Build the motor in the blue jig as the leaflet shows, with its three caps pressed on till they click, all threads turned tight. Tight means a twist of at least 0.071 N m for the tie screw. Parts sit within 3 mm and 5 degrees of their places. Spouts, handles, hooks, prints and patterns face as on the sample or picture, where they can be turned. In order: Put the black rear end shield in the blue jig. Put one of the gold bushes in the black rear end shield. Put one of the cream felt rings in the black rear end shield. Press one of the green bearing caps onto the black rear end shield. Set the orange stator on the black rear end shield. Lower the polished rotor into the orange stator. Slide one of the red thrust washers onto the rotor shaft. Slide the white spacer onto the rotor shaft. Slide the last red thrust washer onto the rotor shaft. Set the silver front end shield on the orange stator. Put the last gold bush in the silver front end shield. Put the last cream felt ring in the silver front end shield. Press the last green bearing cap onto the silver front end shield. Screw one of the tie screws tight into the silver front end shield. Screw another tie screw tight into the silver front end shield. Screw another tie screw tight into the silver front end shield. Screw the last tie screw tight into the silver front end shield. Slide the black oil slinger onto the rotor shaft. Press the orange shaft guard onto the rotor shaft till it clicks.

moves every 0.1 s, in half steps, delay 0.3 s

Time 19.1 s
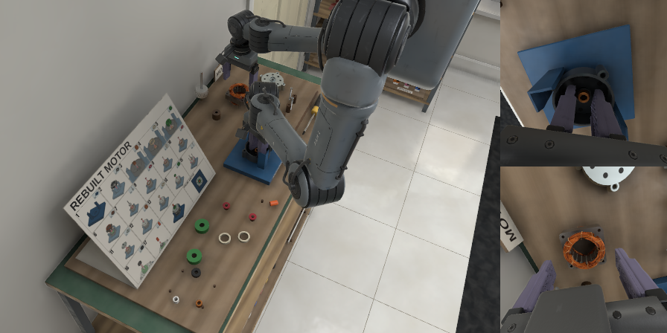C551 R506755538500600500586500449087e587686504 L521763472500600500433500575024e545687388

L500446500
L499438496
L498448483
L497466469500500500522
L492484443
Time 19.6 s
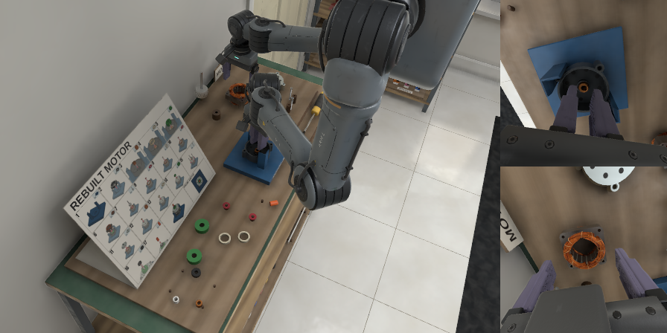C551 R506754538500600500586500449087e587686504 L521753472500600500433500575020e548687388

L490496424
L490506410
L486512405
L487518403
L489526403
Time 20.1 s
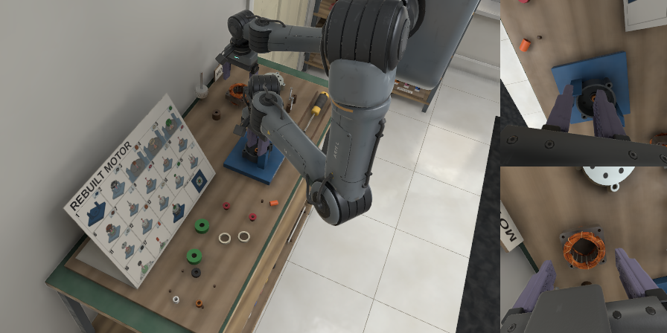C551 R506755537500600500586500449087e587686504 L519747458500600500433500575037e556686379

L488532405
L486534407
L488534409e537476465
L488534409e536476469
R502500500 L491534412e523480472
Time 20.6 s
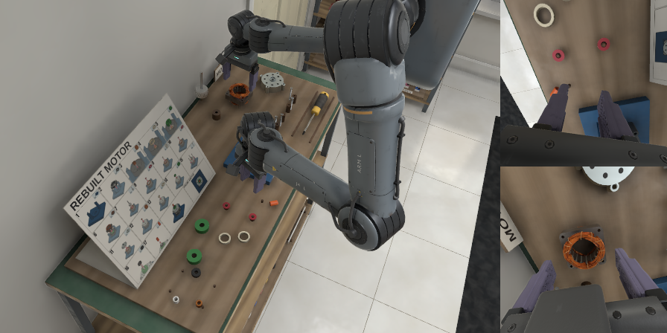C551 R506755537500600500586500449087e587686504 L516754432500600500434500575042e567681363

L490530418
L492524437
L495516458
L497508479
L497502493
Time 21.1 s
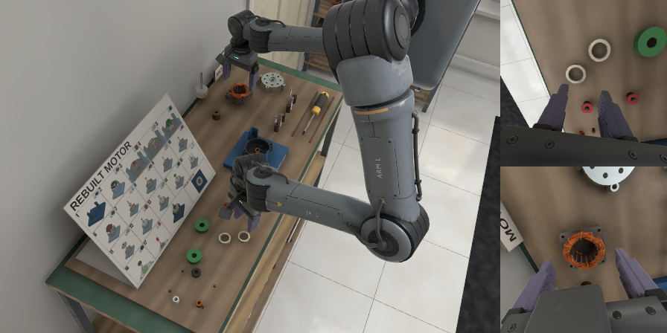C551 R506754537500600500586500449087e587686504 L513762408500600500434500575042e574675355

hold
hold
L500518502
L502536502
L500536500
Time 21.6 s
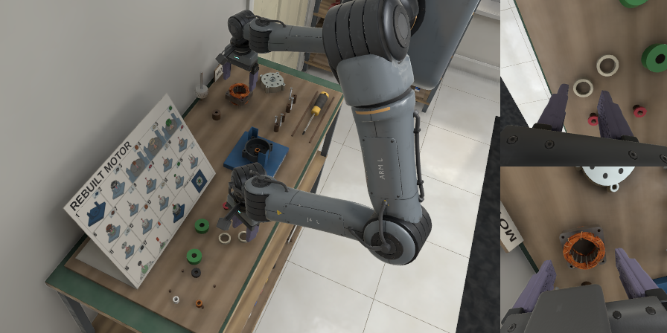C551 R506754538500600500586500449087e587686504 L512764404500600500434500575042e575674353

L500528498
L500516500
hold
hold
L502500498500500500484
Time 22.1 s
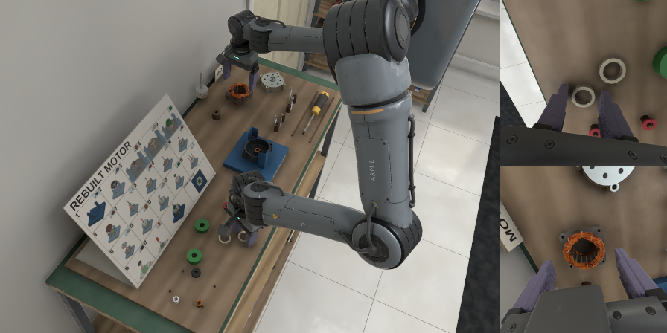C551 R506754538500600500586500449087e587686504 L512772404500600500434500575042e570674351

hold
L500500500
hold
hold
hold
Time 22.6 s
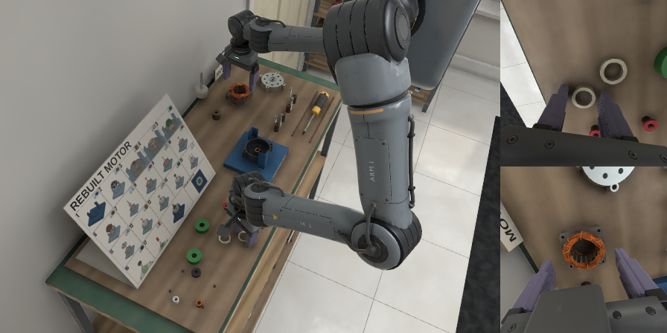C551 R506755538500600500586500449087e587686504 L512772404500600500433500575035e570674351

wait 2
L501480504
L501464513
L505460534
L506464555
L509464580500502500500
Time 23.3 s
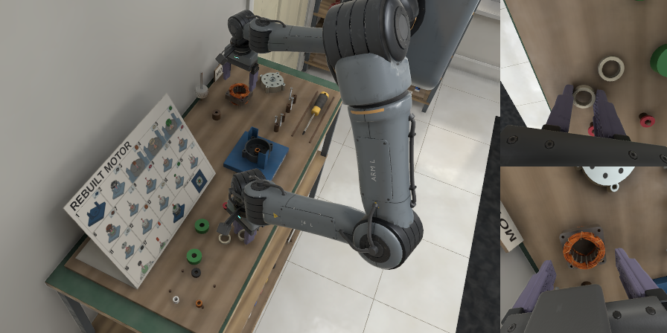C551 R506754538500600500586500449087e587686504 L512769405500600500433500575030e570674351

L512462595
L513460599500502500500
L512462601
L512464601500502498500
L514466602
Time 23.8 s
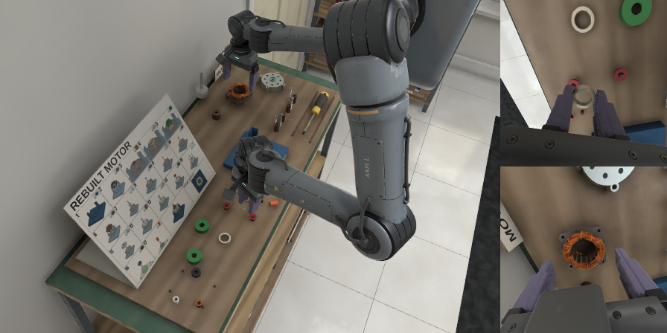C551 R506754538500600500586500449087e587686504 L515758424499600500434500575030e569677357

L514470603500502500500
L514474602500504500500
L513480599
L514486595502502500500
L510490576
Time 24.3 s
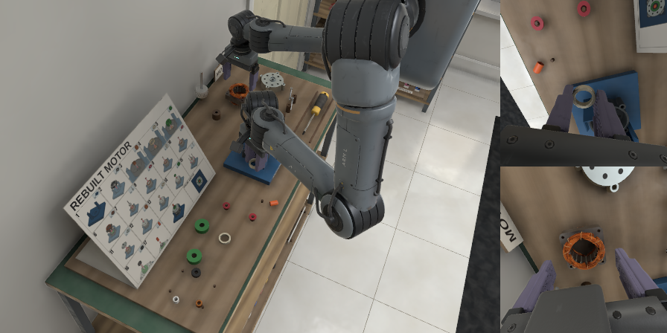C551 R506755538500600500586500449087e587686504 L518749452500600500436500577030e560684371

L507498551
L503522525
L500544508
L498550498
L500542498
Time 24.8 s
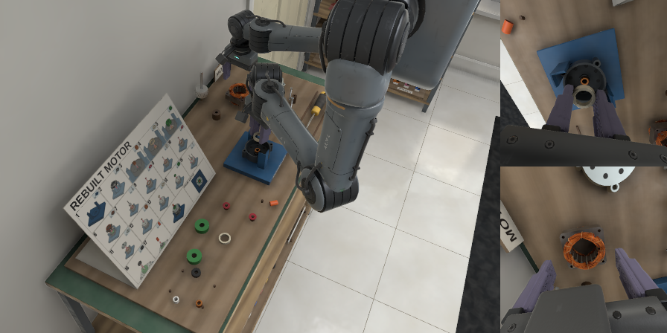C551 R506754538500600500586500449087e587686504 L521747472499600500437499578030e551687387

L502524500
L500508500
hold
hold
L500516500
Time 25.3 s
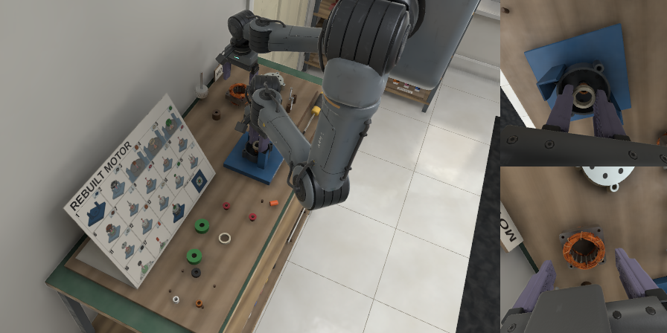C551 R506754538500600500586500449087e587686504 L521757472500600500437499578030e547687388

L500530500
L500528500
L500518500
L500512498
L500510500
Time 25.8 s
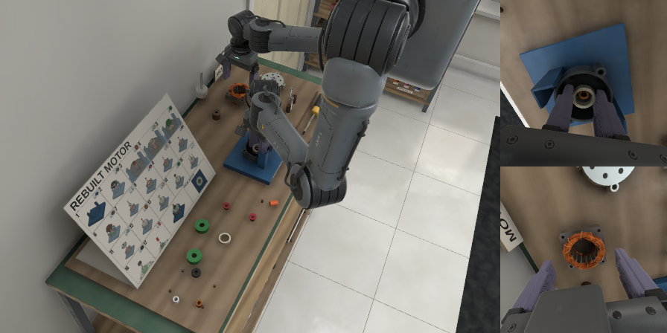C551 R506754538500600500586500449087e587686504 L521761472500600500437499578030e546687388

hold
L500504500
L500504500
hold
L500504500498500500510
L500504500500500500506
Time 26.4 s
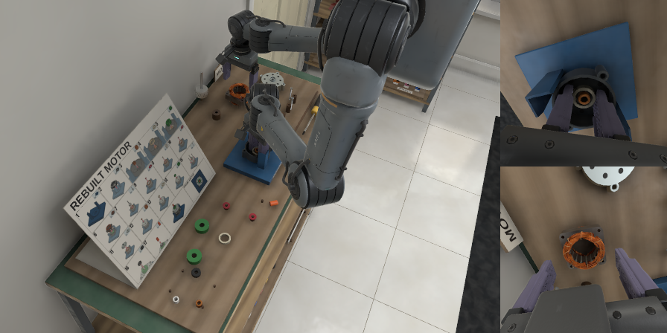C551 R506755538500600500586500449087e587686504 L521764472500600500437499578030e544687388

hold
hold
hold
hold
L500498500
L500480500
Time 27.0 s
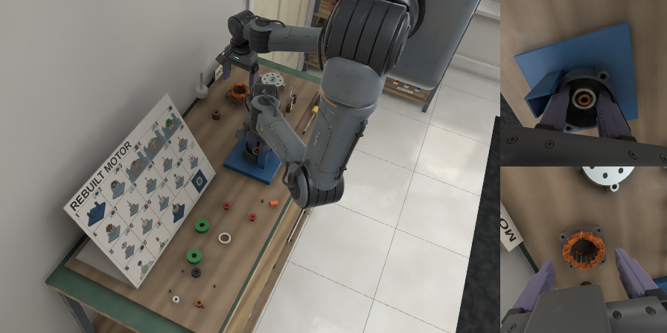C551 R506755537500600500586500449087e587686504 L521764472500600500437500578040e544687388

L500460500
L500442500
L498432498
L492442488498498500500
L485462474498494500514
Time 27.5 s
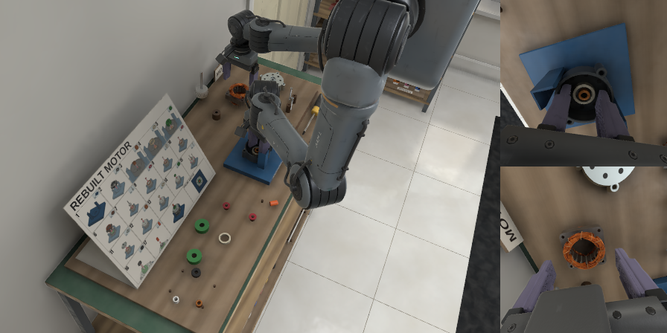C551 R506754538500600500586500449087e587686504 L521761472500600500437499578036e546687388

L472482453500486500500
L460496432500482500500
L452506420500480500500
L449514415500478500500
L447522414498476500500
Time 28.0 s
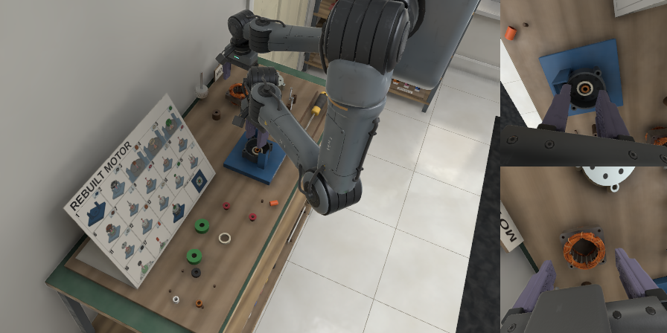C551 R506754538500600500586500449087e587686504 L518747466500600500433500574039e553687384

L447526414498476502500
L447528414500478502500
L447530414500478500500
L449530415500478500500
L451528417500478500500
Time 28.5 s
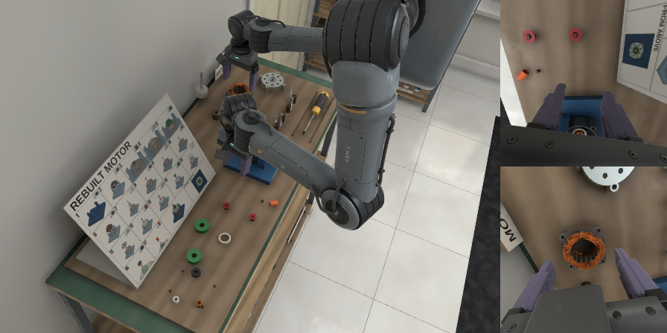C551 R506754537500600500586500449087e587686504 L505750446500600500420500560050e562685376

L451526417500478500500e510500512
L455526426500480502500e503500515
L464520443500484502500e496502509
L474512461500490500500
L486506479498494500500
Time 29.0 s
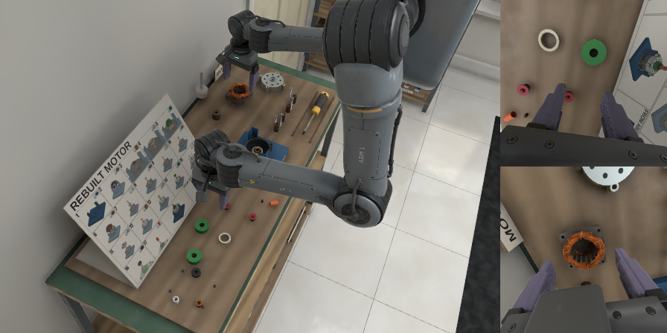C551 R506754537500600500586500449087e587686504 L490759420501600500408500540050e566684379

hold
hold
L502506500500496500500
L502512500500492500500
L502520500500490500500
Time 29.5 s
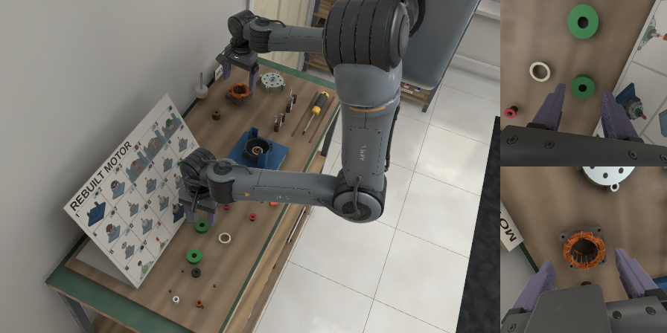C551 R506754538500600500586500449087e587686504 L484762410500600500405500531050e565685380

L500528502500492502500
L500530502500496502500
L500528500500498500500
L500518500
L500506500
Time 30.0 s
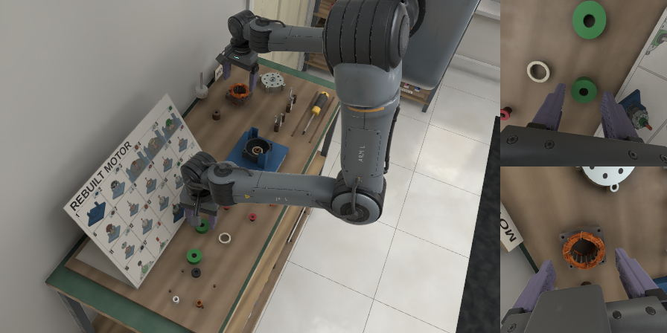C551 R506754538500600500586500449087e587686504 L485767411500600500403500526050e564685379

hold
L502500500500500500474
L500500500
hold
hold
hold
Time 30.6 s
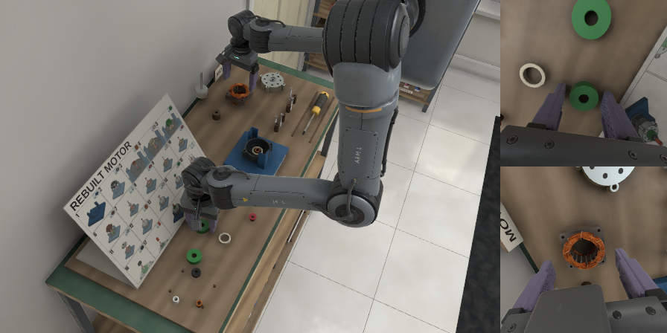C551 R506754538500600500586500449087e587686504 L485771411500600500403500525050e562685378

hold
hold
hold
L505484505
L509468514
L523466536500498500500
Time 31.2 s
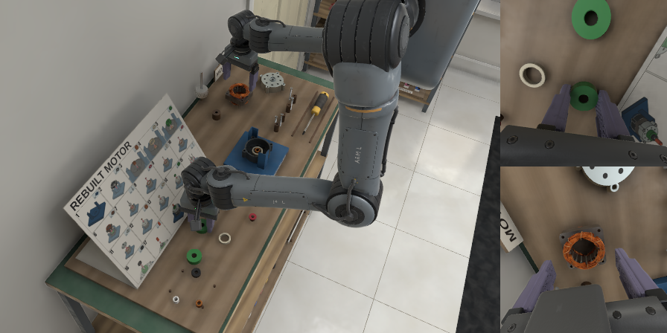C551 R506754538500600500586500449087e587686504 L484771411500600500403500525037e562685378

L534466559
L545464576500498500500
L549460583500498500500
L550460587500496498500
L552460588
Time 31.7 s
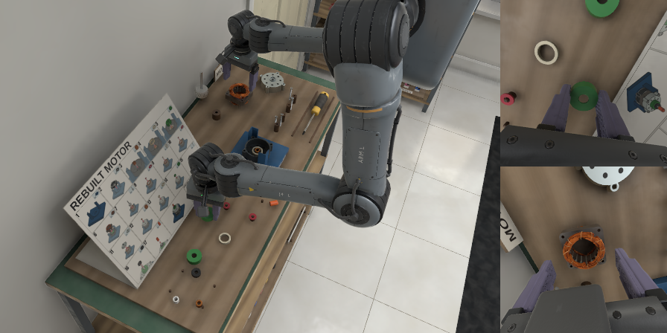C551 R506754538500600500586500449087e587686504 L489763418500600500403500524037e566684378

L552462589500498500500
L552464588500498500500
L552468589502496500500
L555472592
L554480590500498498500
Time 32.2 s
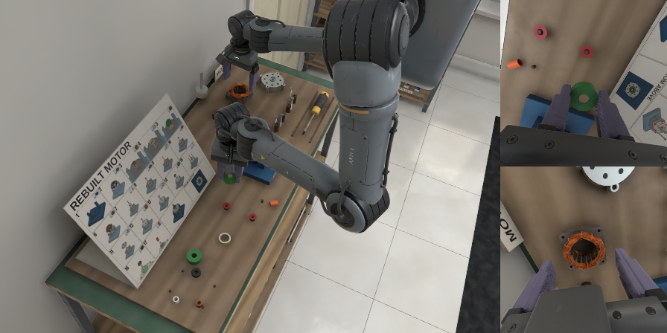C551 R506754538500600500586500449087e587686504 L503753442500600499402500521037e562685374

L549486585500498498500
L540490568
L527498545500498500500
L514520521
L505544507
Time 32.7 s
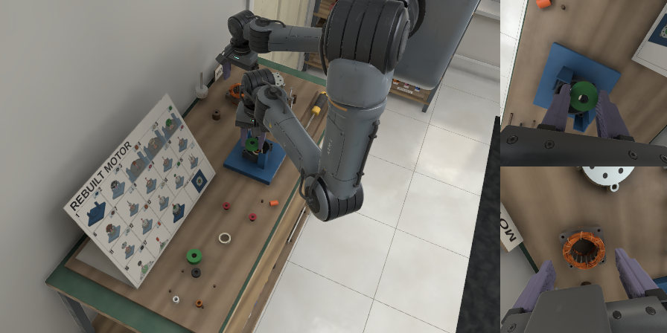C551 R506754538500600500586500449087e587686504 L518746466500600500402500519037e552687383

L500550500
L500542500
L500524500
L500508500
hold
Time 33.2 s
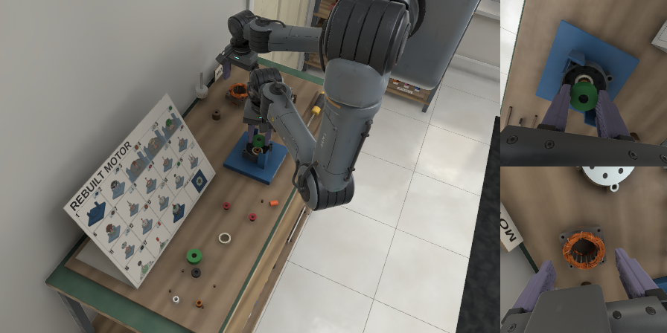C551 R506754538500600500586500449087e587686504 L521753472500600499402500518037e549687387

hold
R500520500 L498512498
R502540500 L498524498
R502548498 L498524498
R500546500 L500518502
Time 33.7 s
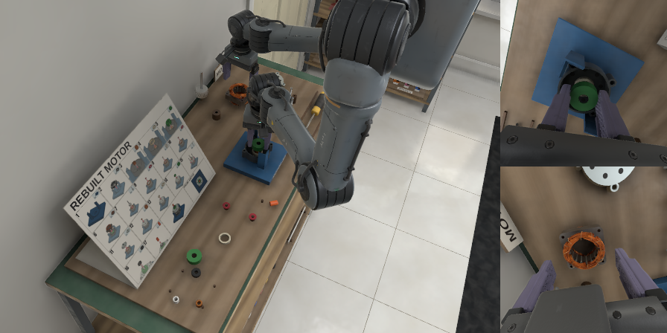C551 R506755538500600500586500449087e587686504 L521756473500600500402500518037e549687388

R498538502 L500516500
R500528500502500500473 L500516500
R500516498 L500516500
L500518500
L500524500
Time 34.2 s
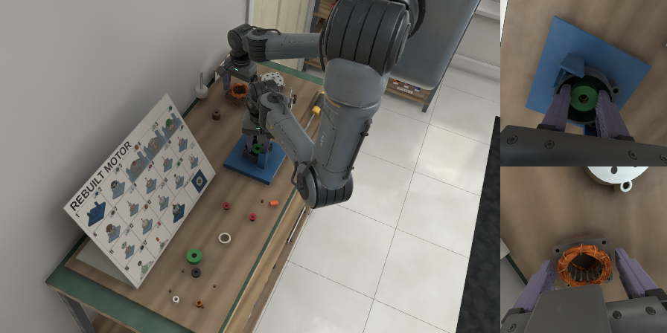C551 R506767538500600500586499449087e583685501 L521762472500600500402500518037e549687388

L500530500
hold
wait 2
L500522500
L500514500
L500506500
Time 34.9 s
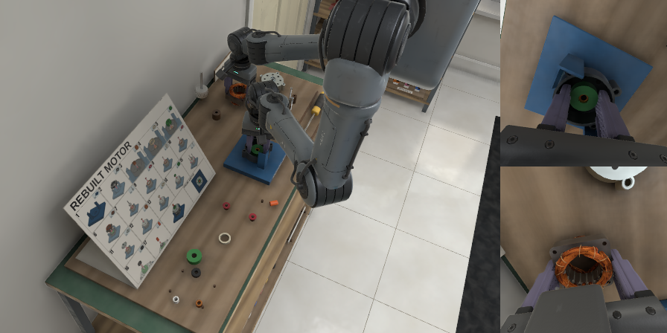C551 R506768537500600500586500449071e583685501 L521763472500600499402500518037e549687389

L500498500
L500496500
hold
hold
hold
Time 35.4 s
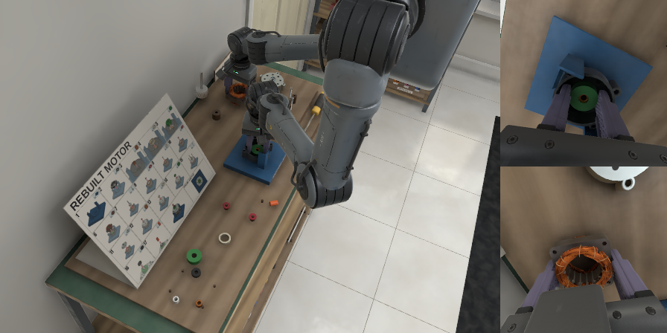C551 R506768537500600500586500449071e583685501 L521762472500600500402500518037e549687389

L500502500
L500506500500500500510
L498504500500500500505
hold
hold
L500500500
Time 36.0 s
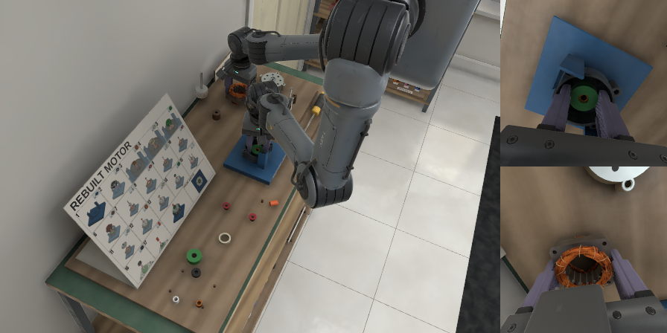C551 R506768537500600500586500449071e583685501 L521763472500600500402500518037e549687389

L500482500
R500496500 L500460500
R501484494 L498444498
R503468486 L497442493500500500490
R506458464500498500500 L489456477
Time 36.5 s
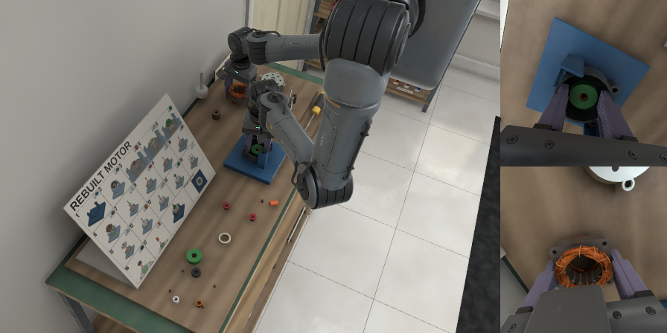C551 R507768537500600500586500449071e583685501 L521760472500600500402500518042e549687388

R511454443500496500500 L479476456500502500500
R515452423500496500500 L468492431498504500500
R517450414500496500500 L460502415500504500500
R518448410500496500500 L455514408500504500500
R519448408498496500500 L457524406500504500500
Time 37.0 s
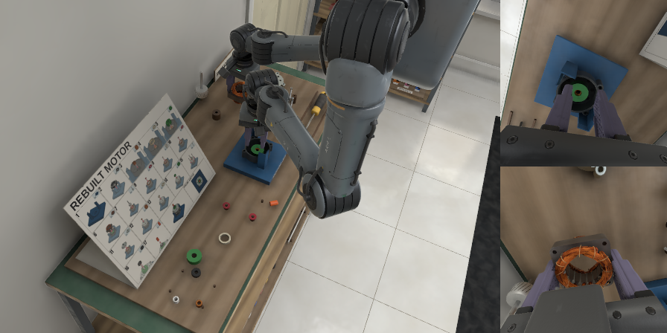C551 R509759528500600501587500450071e589686500 L518748465500600500402500519032e552687383

R521454408498494500500 L457532410500504500500
R519462406e523500524 L456538412500504500500
R520472402500496500500 L458540415500504500500
R522480400500494500500 L463538420500504502500
R520488402500494500500 L471530436e518496502
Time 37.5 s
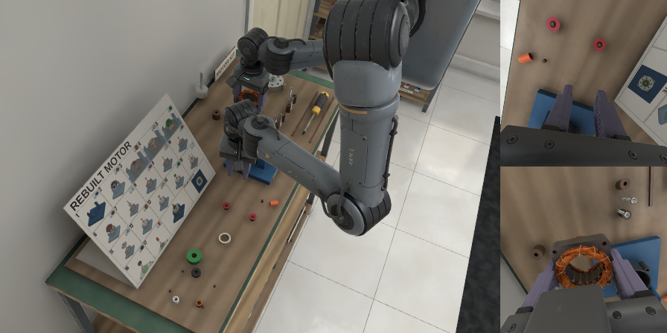C551 R514746503500600500589500454071e600687504 L506754440500600500403500522032e563684373

R517492407 L479520456500502500500e513498507
R514492429500498500500 L490510479e503500503
R509494453 Le499500496
R503496478500498500500
hold
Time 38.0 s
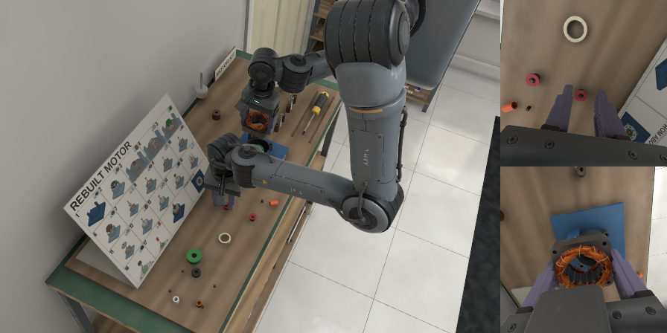C551 R520743476500600501590500457071e601687508 L498762423501600500403501525032e570683374

hold
hold
hold
hold
R498510500
R498524500
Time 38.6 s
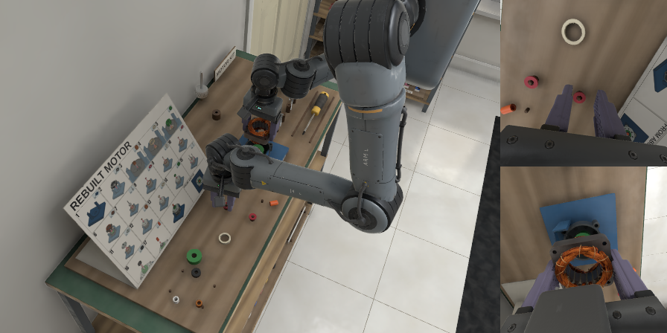C551 R521742472500600500591500459071e600687508 L498762422500600500403500525032e570683374

R500528500
R500526500500498500500
R500520502
R500512500
R498508500
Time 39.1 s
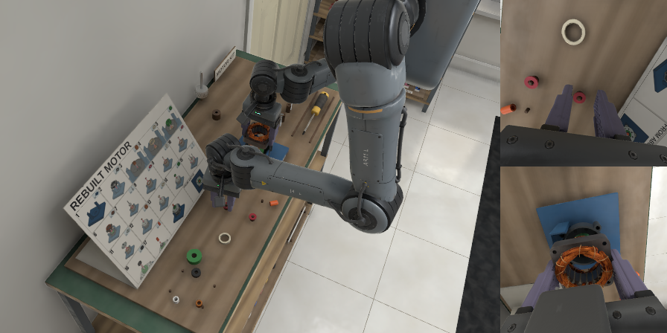C551 R521747472500600500591500458071e601687505 L498762422500600500403500525032e569683374

R500510500
R500518500
R500526500
R498528498
R500520500
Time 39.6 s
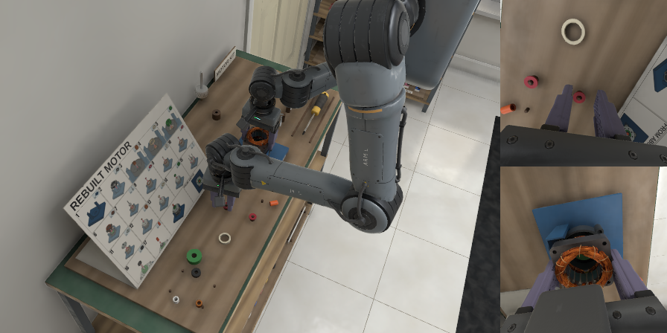C551 R521752472500600500591500459071e602687501 L498762423500600500403500525032e569683374

R500522500
R500526500
R500524500500500500500
hold
hold
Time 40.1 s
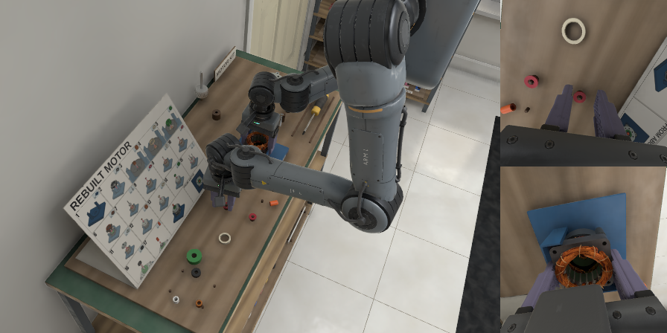C551 R521757472501600500591500459071e603687497 L498762423500600500403500525032e569683374

hold
R500504500
R500502500500500500511
R500500500 L500500500
hold
hold
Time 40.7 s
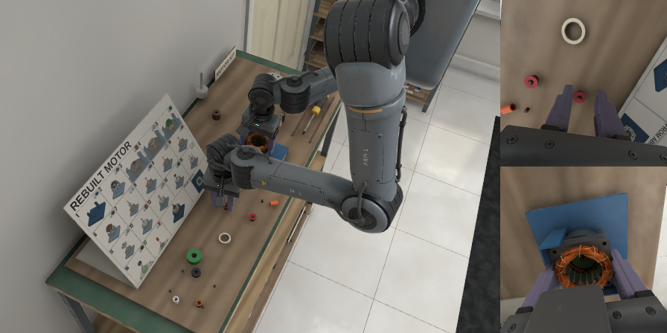C551 R521758472500600500591500459071e603687497 L498762423500600500403500525032e569683374

R500496500
R500480500
R498462502
R494452507500496500500
R490454518502492498460
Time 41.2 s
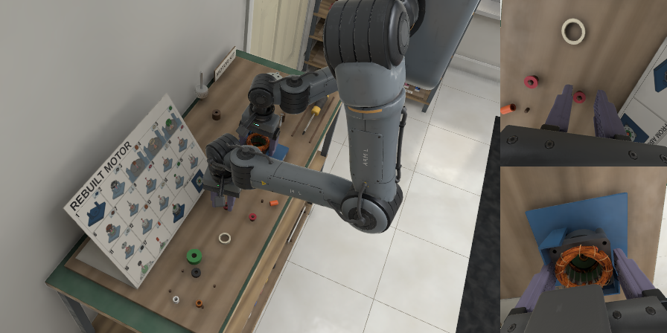C551 R521758472500600500591500459082e603687497 L498762423500600500403500525032e569683374

R475466537507486497460
R461478557511478496460
R452484569513470495460
R448484575513468495460
R446484578515468497473
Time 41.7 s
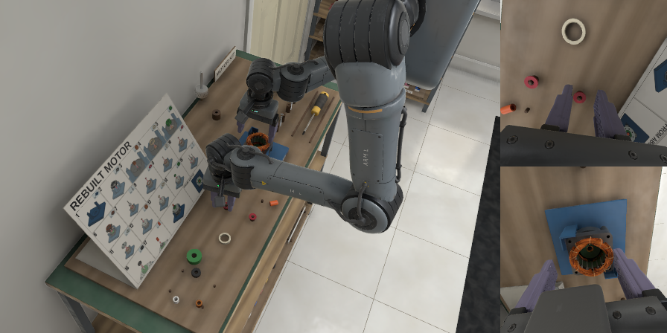C551 R518747476501600503594500465081e599687506 L498762423500600500403500525032e569683374

R444484578515468499500
R444484578515468499500
R444484578516466502500
R444484578516466502500
R444484578516468502500
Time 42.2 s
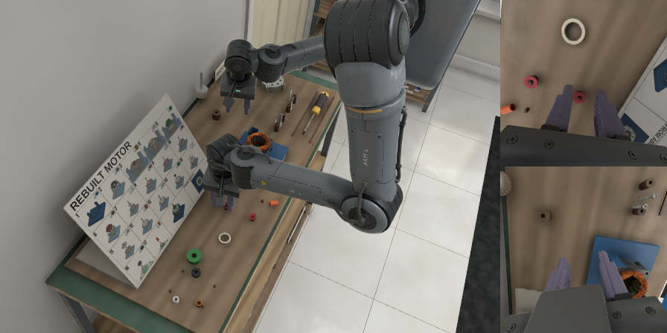C551 R504742496501599517600500494042e587685515 L498762423500600500403500525032e569683374

R442484577516468503500
R444484578513468505500
R444484576513468505500
R445484570513470507500
R455486555511476507500
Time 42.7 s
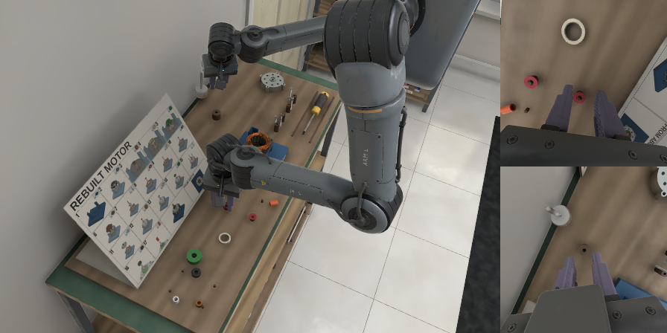C551 R488738518493595530597499525025e579681523 L498762422500600500403500525032e569683374

R471490539507482504500
R485496519503490503500
hold
hold
hold
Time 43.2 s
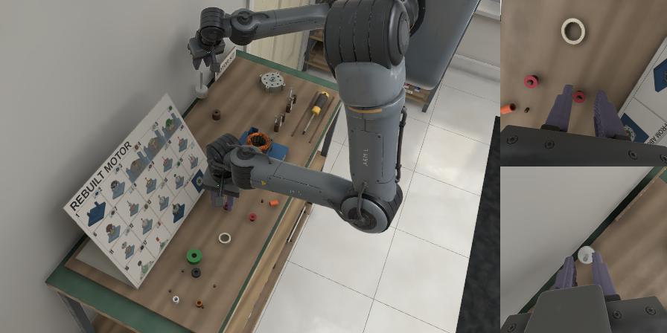C551 R475734534480591536588500548025e575679528 L498762423500600500403500525032e569683374

R500506500500492500500
R500514500500486500500
R502522498500484500500
R502530498500484500500
R500542500
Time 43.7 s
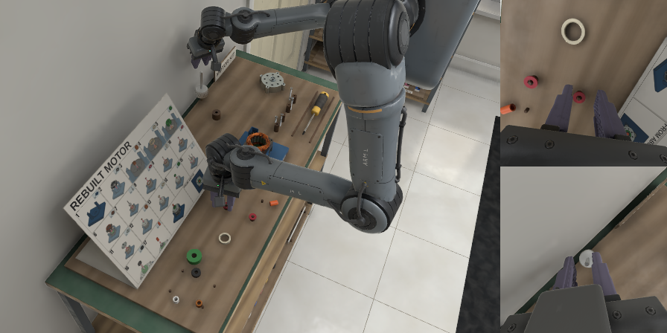C551 R474735535478591536585500553025e576679528 L498762423500600500403500525032e569683374

R500548500
R500544498
R500534500
R500518500
hold
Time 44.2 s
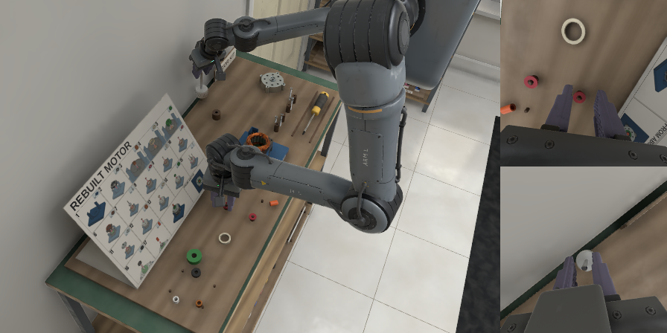C551 R475745535475591534580500560025e577680527 L498762423500600500403500525032e569683374

hold
R500500500500500500475
hold
hold
hold
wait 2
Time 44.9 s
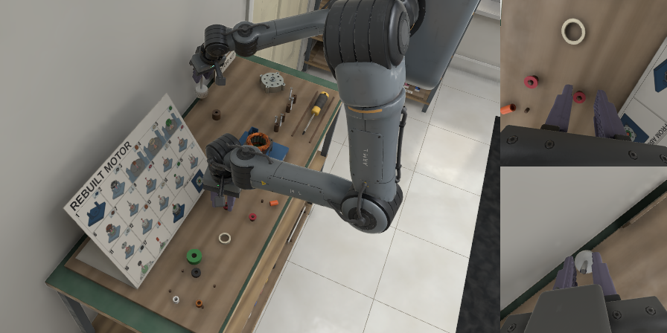C551 R475749535475591534580500560025e577680526 L498762423500600500403500525032e569683374

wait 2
R503486495
R509472488
R521466472500498500500
R535464455
R547464437500498500500
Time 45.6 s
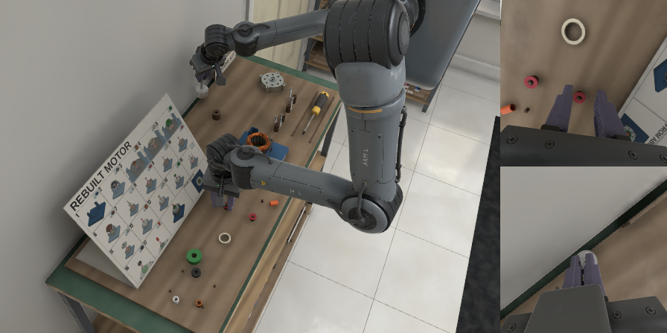C551 R475748535475591534580500560008e577680526 L498762423500600500403500525032e569683374

R551464427500496500500
R556466424
R556466422500498500500
R556466422500498500500
R556468422500496500500
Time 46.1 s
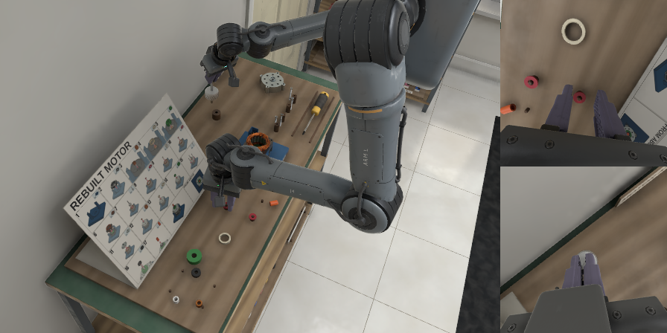C551 R485738521474591533579500562008e585681530 L498762422500600500403500525032e569683374

R556468422
R556468422500498500500e481486522
R556472422500498500500
R556476422500496500500
R556480422
